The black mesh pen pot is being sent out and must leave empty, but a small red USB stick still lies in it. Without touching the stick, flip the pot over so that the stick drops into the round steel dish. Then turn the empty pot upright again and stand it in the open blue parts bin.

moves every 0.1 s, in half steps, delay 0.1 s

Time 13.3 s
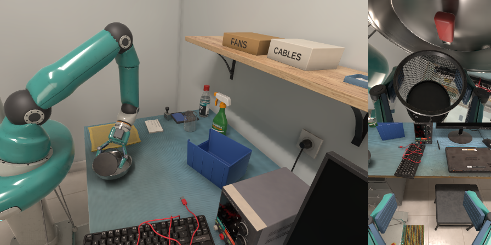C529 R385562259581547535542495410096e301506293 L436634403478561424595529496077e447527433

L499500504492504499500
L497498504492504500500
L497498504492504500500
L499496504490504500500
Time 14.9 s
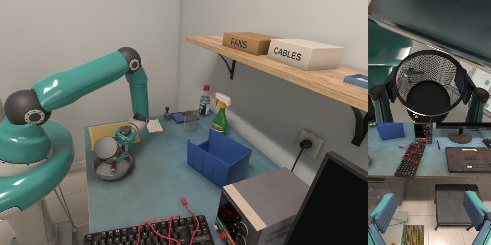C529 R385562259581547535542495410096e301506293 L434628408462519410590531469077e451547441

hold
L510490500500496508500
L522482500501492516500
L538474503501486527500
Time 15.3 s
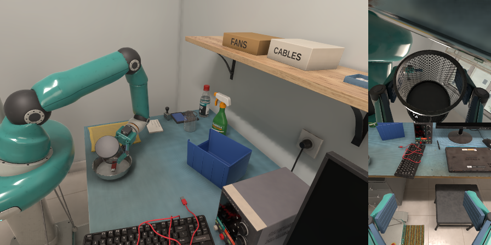C529 R385562259581547535542495410096e301506293 L436627408463518409589535470077e451547441

L551466501501478539500
L561460501501474547500
L569456501500470553500
L573456502500470555500
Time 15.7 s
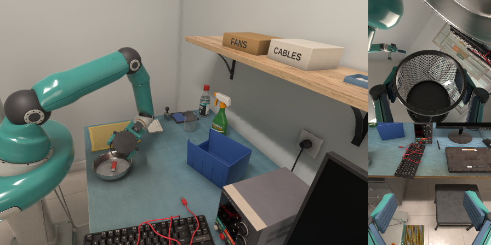C529 R385562259581547535542495410096e301506293 L448620409474509404578561485077e451547441

L573458502498470555500
L575460502496470554500
L575462502494470556500
L575464502494472556500
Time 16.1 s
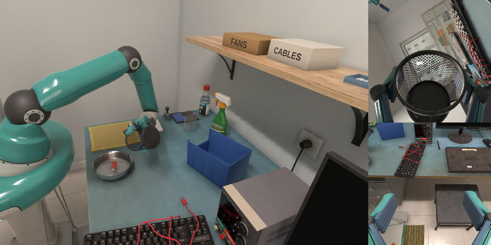C529 R385562259581547535542495410096e301506293 L464611409494501400548587498077e452546440

L575464502494472554500
L577464504492472553500
L576466506490472553500
L574468506490472555500
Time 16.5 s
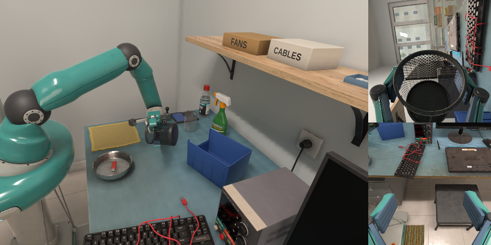C529 R385562259581547535542495410096e301506293 L480604410515496401509600498077e452543438

L574468508490472555500
L576470508488472553500
L576470508488472553500
L576474508486472554500
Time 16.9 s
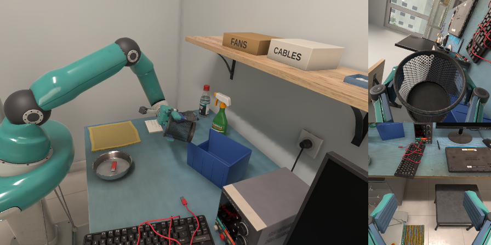C529 R385562259581547535542495410096e301506293 L497597412535498406471595487077e452539436

L575476510486472554500
L575480510486472554500
L573482510486472554500
L573486510484470552500
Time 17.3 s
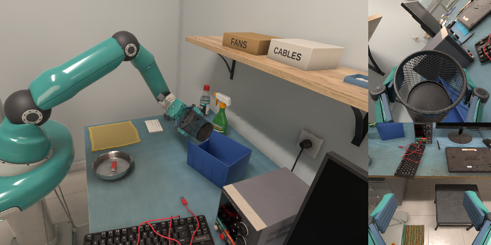C529 R385562259581547535542495410096e301506293 L513593414552506415440573468077e452533431

L571490509484470552500
L570494509484468552500
L570500509484468552500
L566508508482468552500
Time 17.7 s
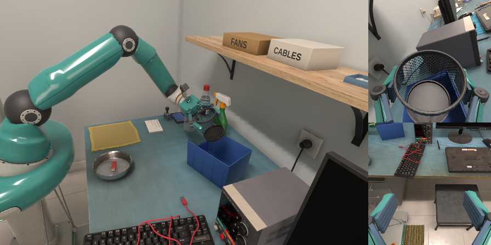C529 R385562259581547535542495409096e301506293 L527591416564517425427545448077e453529427

L562516508483468548500
L554526506486470542500
L544536502489476535500
L530538502494482523500
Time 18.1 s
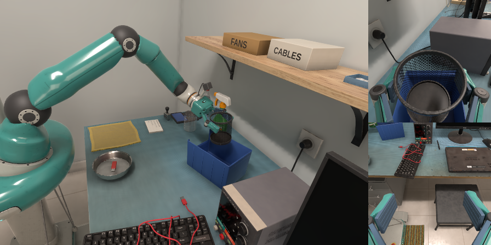C529 R385562259581547535542495409096e301506293 L541595417571533438432508427077e455528423

L518532501495488513500
L508518500
L502504500500498502500
hold
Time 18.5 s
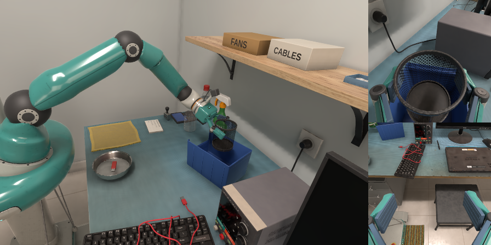C529 R385562259581547535542495410096e301506293 L545601417572537442437500422077e457532422

hold
L500516502
L500536502
L504562499
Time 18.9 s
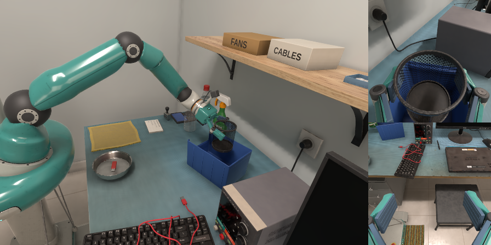C529 R385562258581547535542495410096e301506293 L545604417572538442437500422077e458532422

L507580493500498500500
L510586492
L510576492
L507562495
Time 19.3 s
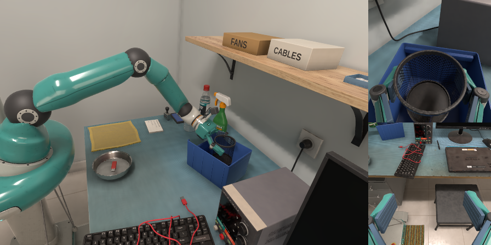C529 R385562259581547535542495410096e301506293 L547621416573537442438500422077e462544424

L502548498
L500534500
L498524500
L498512502
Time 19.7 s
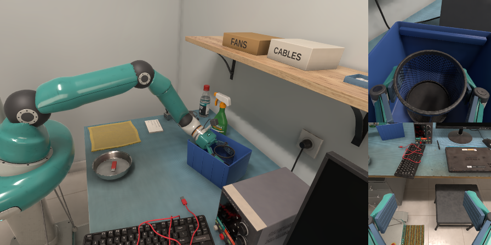C529 R385562259581547535542495410096e301506293 L548631415573537443438500421077e465554425

hold
hold
hold
L500498500500500500514
hold
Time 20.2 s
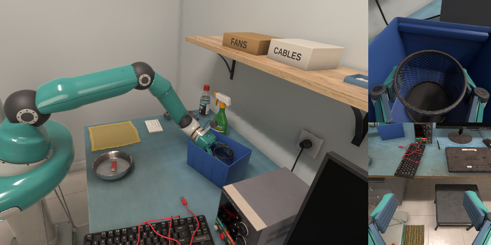C529 R385562259581547535542495410096e301506293 L547632415573537443438500421077e465555425

hold
hold
hold
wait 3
L500486502
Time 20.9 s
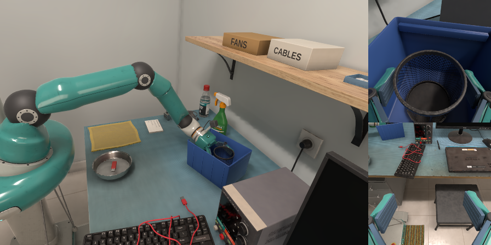C529 R385562259581547535542495410096e301506293 L547632415573537443438500421091e465555425

L500468502
L491444506
L478420518502500502500
L459408533505502507500
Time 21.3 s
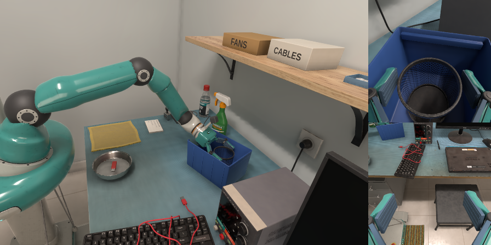C529 R385562259581547535542495410096e301506293 L547626416573537443438500421091e464550425

L440410550512502514500
L430422556517500519500
L435438553517500519500
L447456545513502517505
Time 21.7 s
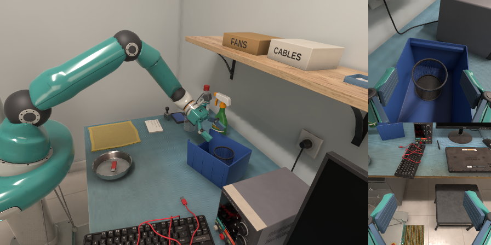C529 R385562259581547535542495410096e301506293 L537609424570546445438500421091e454529425

L461470533510502514500
L476482520504500509500
L490492508
hold
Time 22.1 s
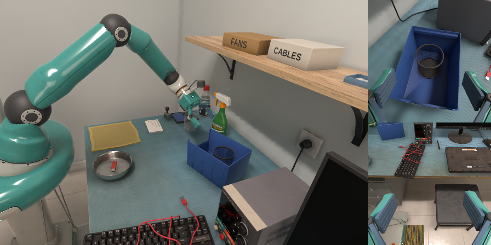C529 R385562259581547535542495410096e301506293 L526600432564558450438500421096e448521424

hold
hold
hold
hold
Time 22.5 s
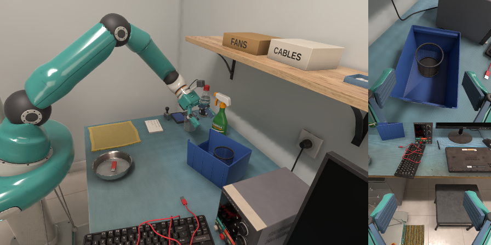C529 R385562259581547535542495410096e301506293 L526600433564559450438500421096e448521424

hold
hold
hold
hold
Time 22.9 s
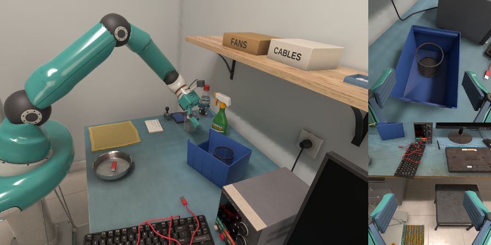C529 R385562259581547535542495410096e301506293 L526600433564559450438500421096e448521424

hold
hold
hold
hold
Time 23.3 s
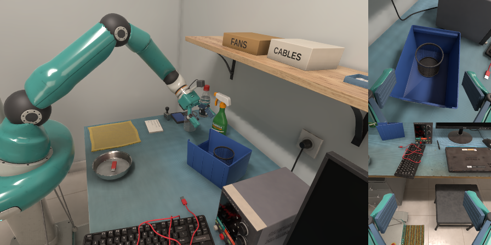C529 R385562259581547535542495410096e301506293 L526600433564559450438500421096e448521424

done
